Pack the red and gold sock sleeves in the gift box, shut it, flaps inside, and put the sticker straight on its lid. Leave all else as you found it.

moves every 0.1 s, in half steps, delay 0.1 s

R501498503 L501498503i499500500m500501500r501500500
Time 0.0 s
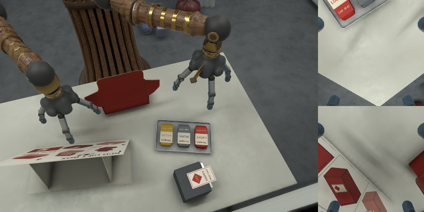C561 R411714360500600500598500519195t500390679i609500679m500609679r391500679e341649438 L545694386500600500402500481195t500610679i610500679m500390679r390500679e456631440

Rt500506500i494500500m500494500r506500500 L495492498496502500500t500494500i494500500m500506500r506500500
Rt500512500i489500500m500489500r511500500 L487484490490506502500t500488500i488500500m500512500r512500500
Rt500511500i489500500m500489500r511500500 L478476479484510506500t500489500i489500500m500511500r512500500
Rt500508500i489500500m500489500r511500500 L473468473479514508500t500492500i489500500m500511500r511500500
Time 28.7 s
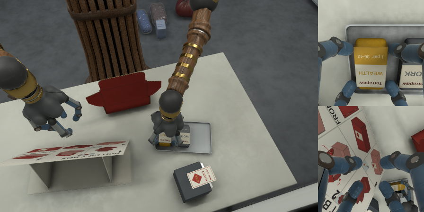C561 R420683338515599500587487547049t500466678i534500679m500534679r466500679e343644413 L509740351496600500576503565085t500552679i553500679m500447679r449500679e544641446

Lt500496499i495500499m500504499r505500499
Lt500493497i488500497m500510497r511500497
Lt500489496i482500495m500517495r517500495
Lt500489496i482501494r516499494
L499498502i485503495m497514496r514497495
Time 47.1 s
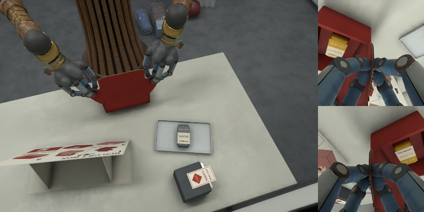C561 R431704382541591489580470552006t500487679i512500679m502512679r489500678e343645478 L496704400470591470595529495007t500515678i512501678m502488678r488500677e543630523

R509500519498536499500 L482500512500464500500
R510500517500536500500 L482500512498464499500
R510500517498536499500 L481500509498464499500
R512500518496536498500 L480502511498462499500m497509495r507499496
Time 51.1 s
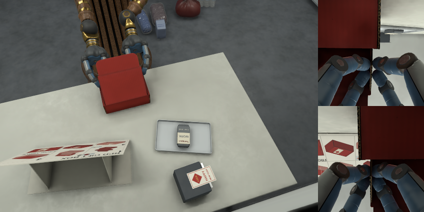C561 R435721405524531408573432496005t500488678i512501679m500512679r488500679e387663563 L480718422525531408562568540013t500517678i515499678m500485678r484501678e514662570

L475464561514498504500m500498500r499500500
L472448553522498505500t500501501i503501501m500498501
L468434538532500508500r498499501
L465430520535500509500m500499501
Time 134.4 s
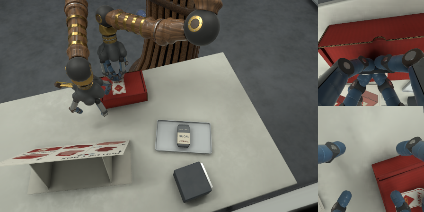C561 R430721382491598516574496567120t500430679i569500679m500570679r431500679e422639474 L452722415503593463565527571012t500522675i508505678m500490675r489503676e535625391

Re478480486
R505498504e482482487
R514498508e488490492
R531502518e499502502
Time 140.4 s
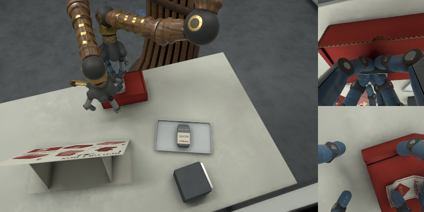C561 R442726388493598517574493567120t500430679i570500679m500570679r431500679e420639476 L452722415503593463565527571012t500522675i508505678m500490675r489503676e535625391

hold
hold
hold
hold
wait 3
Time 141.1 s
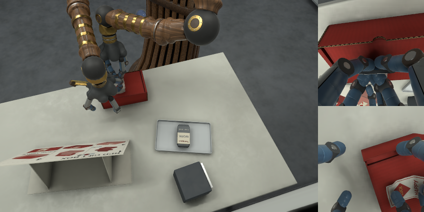C561 R442726388493598517574493567120t500430679i570500679m500570679r431500679e420639476 L452722415503593463565527571012t500522675i508505678m500490675r489503676e535625391

hold
hold
hold
hold
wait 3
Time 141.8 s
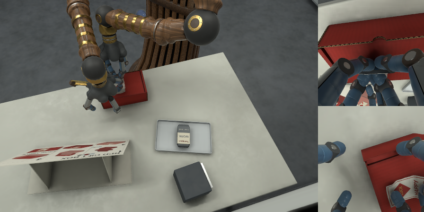C561 R442726388493598517574493567120t500430679i570500679m500570679r431500679e420639476 L452722415503593463565527571012t500522675i508505678m500490675r489503676e535625391

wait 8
Rm495499501 L502498501i490496494m503504497
L504498502500498500500t500501501i497496497m503498499r500501498
R501508503 L507500503t500502502i509496500m502488502r489501501
L507500503500496500500t500502503i516496501m502483503r483501503
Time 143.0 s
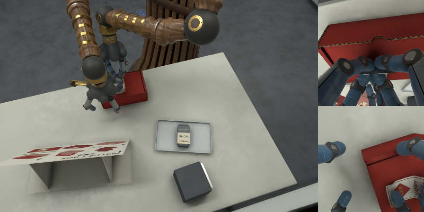C561 R442726388493598517574493567120t500430679i570500679m500570679r431500679e420639476 L452722415503593463564527572013t500522676i508504678m500489675r489503676e535625391

L507500503500494500500i516497502m502484504r484500504
L505500502500492500500i515497503m500492502r492499502
L503500503500492500500i513496503r498498501
L501500507500494500500i511496503m499501500r501498500
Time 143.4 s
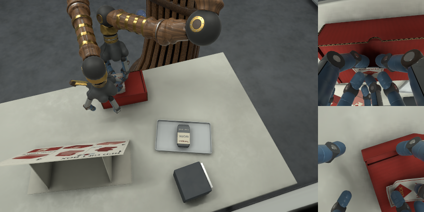C561 R442726388493598517574494567120t500430679i570500679m500570679r431500679e420639476 L454722415505593463561526574032t500524679i521502677m502473679r473503679e536626392

L500498509500494500500t500499500i506497502m499499500
L500498511500494500500t500496498i497499499m499504498r505499497
R500508504m494499500 L499498513500494500500t500493497i491500496m499509496r509499495
L500498515499494502500t500493497i489501495m499510495r510499495
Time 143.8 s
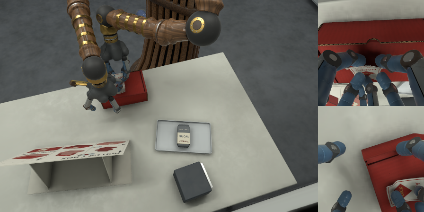C561 R442726388493598517574493567120t500430679i570500679m500570679r431500679e420639475 L455722416507593463558526577030t500523678i524499678m501473678r474501678e536628393

L499498517t500496498
L498498519t500507503i507500504m500495504r494500504
Rm496499501 L497498521e483502503
L496500524m501493505r493501504
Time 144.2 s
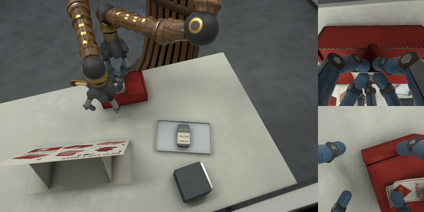C561 R441726388493598517574494567120t500430679i570500679m499570678r431500679e420640476 L454722419507593463556527579019t500519676i516500675m499480675r480499676e536629395

L495500522m500497502r497500502
L496498520501498498500m500499500r499500500
L496498520m500501499r501500499
L496500520
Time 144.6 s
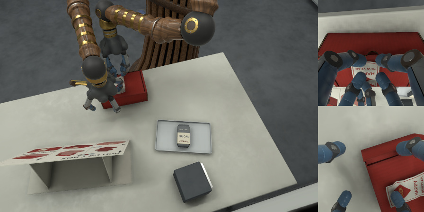C561 R442726388493598517574494567120t500430679i570500679m500570678r431500679e420640476 L453722424508593464555526579031t500525679i524500679m500474680r474500680e533630396

L496500518
Rm496499502 L499500513
L499498506
hold
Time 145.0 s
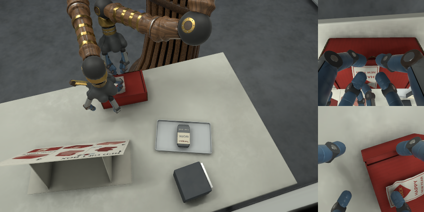C561 R442726388493598517574494567120t500430679i570500679m500570678r431500679e420640476 L453722427508593464555526579030t500525679i524500679m500475679r475500679e531632398

hold
hold
R502500505t500506500i494500500m499494500r506500500 L501500503t500505500i506500500m500495500r495500500
R503490508496502505500t500511500i489500500m500489500r511500500
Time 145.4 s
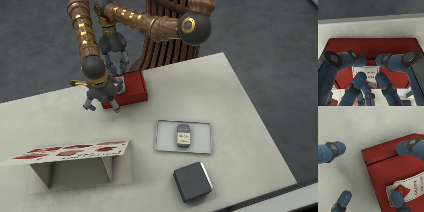C561 R442726388493598517574493567120t500430679i570500679m500570679r431500679e420640476 L452722427508593464555526579030t500525679i524500679m500475679r475500679e531632398

R497482507496506500500t500512500i488500500m501488500r512500500
R483478508494512493500t500512500i488500500m501488500r512500500
R472486509492520483500t500504499i495500499m500495499r505500499
R462494512490526478500t500502499i498500499m500498499
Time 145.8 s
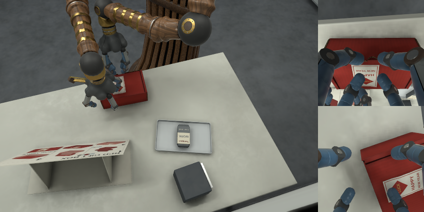C561 R440723389496599515577494564094t500444679i557500679m500557679r443500679e418642479 L453722427508593464555526579040t500530679i530500679m500471679r470500679e531632398

R458496512491526476500t500502499i497500499m500497499r503500499
R458498512491526476500t500506499i493500499m500493499r507500499
R459502513491528476500t500499500i499500500m500500501r500500501
R463504514491528476500t500502500i496500499m500496499r504500499
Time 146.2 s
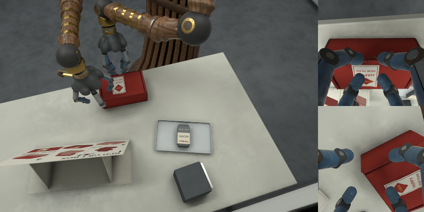C561 R432722391515599507586484548085t500448678i552500678m500552678r448500678e413647490 L452722428508593464555526579040t500530679i530500679m500470679r470500679e531632398

R463504514490526478500t500499501i502500501m500501501r499500501
R465504515490526478500
R471508516491526476500i502500501 L502498496502500501500
R477512518491526476500r499500500 L502494490504500502500
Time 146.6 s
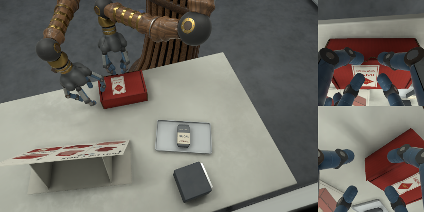C561 R425723393533594494590471531085t500448679i552500679m500552679r448500679e413653501 L452722428508593464555526579040t500530679i530500679m500470679r470500679e531632398

R481514518490528478500 L505490483509500504500
R485514520490528478500 L509488475514500504500
R494516519492524479500 L508486468518500504500
R501518518492522479500 L505488465522500505500e545478476
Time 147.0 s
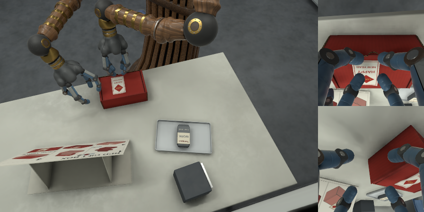C561 R420726396546586479589456515085t500447679i552500679m500552679r448500679e416658511 L453720424506595470555522581040t500530679i530500679m500470679r470500679e537630395

R503518517491522481500 L502492461524498506500
R503518517492522483500 L500496461524498504500
R506518516495516487500 L500500461524500504500
R508514512 L498502460524500506500
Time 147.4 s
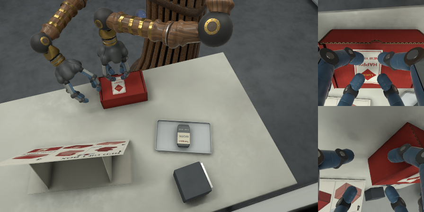C561 R421729399554577466583444503085t500447679i552500679m500552679r448500679e423662519 L453719416503599487553510584040t500530679i530500679m500470679r470500679e547626391

R506514507498502499500 L499504462522500505500
R505514502 L501504463519500506500
R504512502500500500500 L505504465515500505500e520492494
R501510503 L508504466514500504500e514492493
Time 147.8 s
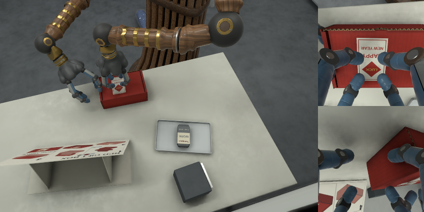C561 R422733400555575463581441501085t500447679i552500679m500552679r448500679e425663521 L453720408499600503553498584040t500530679i530500679m500470679r470500679e554625390

R501510503 L507506475510500502500
R502510501 L505504485506500501500
R504508502m502497500 L502500495504500502500
R504508502m502495499
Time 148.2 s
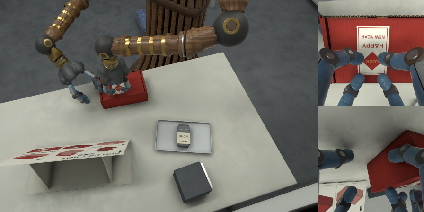C561 R422734400556574463580440502088t500447679i552500679m499556679r448500679e424662520 L454721402498599511554492584040t500530679i530500679m500470679r470500679e556624389

hold
Rm503493499
hold
Rm503492500
Rm503491500 L501504503
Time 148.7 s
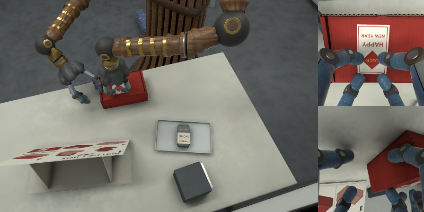C561 R422734400556574463580440502089t500447679i552500679m499556679r448500679e424662520 L454721402497599512554492584040t500530679i530500679m500470679r470500679e557624389

R504508502 L502510505
R504510502m503490499 L503514508
R505512502m504489499 L502512505
L501510503
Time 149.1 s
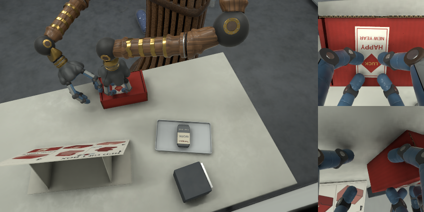C561 R422734400557573463580439502089t500447679i552500679m499556679r448500679e424662520 L455724403497599512554491584040t500530679i530500679m500470679r470500679e557625390

Rm504488499 L502508501
Rm504487499 L502508505
Rm505487498 L500508511m499499501r499499501
Rm505486498 L498508519
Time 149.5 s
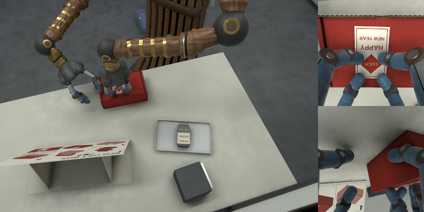C561 R422734400557573463579439502089t500447679i552500679m499556679r448500679e424662520 L455724403497599511553492584039t500530679i530500679m501471678r471500678e557626390

Rm505485498 L497508527
L495508531m500498502r498501502
Rm505484498 L494508532
L496508533m501497502e488504503
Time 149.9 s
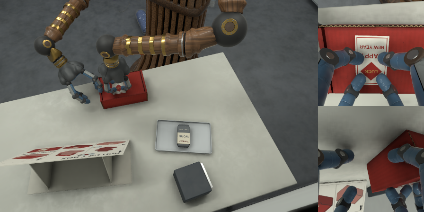C561 R422734400557573463579439502088t500447679i552500679m499555679r448500679e424662520 L454724407497599511553493584038t500530679i530500679m498472678r472499678e556627391

Rm506483497 L497508531503500499500m502497502r497502502e488504503
L495508531m503496502
L495508531
Rm506482496 L496508533m503496502r497503502
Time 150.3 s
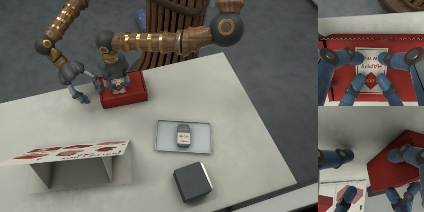C561 R422734400557573463579439502088t500447679i552500679m499555679r448500679e424662520 L452724413497599511553492584039t500530679i530500679m498471679r471498679e554628392

L496508533
Rm506481496 L495508531m503497502r497503502
L495508531m503497501
R504514502 L496508533r497502501
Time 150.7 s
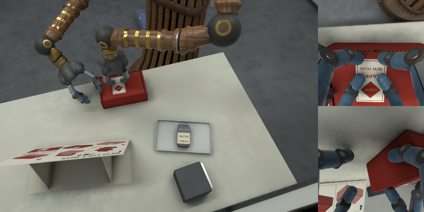C561 R422734400557573463579439502088t500447679i552500679m499555679r448500679e424662520 L451724418497599511553492584040t500530679i530500679m500470679r471500679e553629393

Rm507480496 L496508533
Rm507480495 L496508529
Rm507479495 L497508521r497502501
L498508514
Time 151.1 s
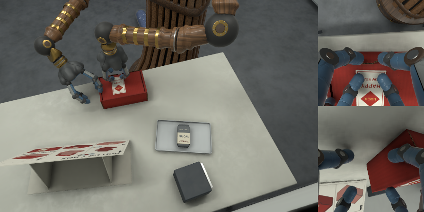C561 R422734400557573463579439502088t500447679i552500679m500555679r448500679e424662520 L450725424497599511553492584041t500530679i530500679m501469679r470500679e551631395

hold
Rm507478495 Lm501498501
Rm507478494
Lm501499501
Rm507477494 L504506506503500497500m500499501r498502501
L508504506503500493500r499502501
